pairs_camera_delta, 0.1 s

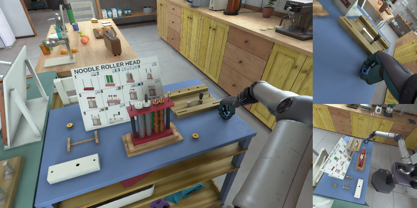R 346 62 930, 4 80 60, -57 -48 67, 16, tips 16 31 124, 21 61 125, 4 63 126, -12 56 122, -27 59 110. Base. Camera 645, -3 -79 -61

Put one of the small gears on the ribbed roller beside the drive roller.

position x=-2 y=-16 z=-13 grip=-16 thumb thumb_x=+0 thumb_y=+7 thumb_z=-2 index index_x=+0 index_y=-4 index_z=-1 middle middle_x=+0 middle_y=-4 middle_z=-2 ring ring_x=+0 ring_y=+0 ring_z=+0 little little_x=+0 little_y=+0 little_z=+0 | base forward=+0 left=+0 turn_left=+0.0
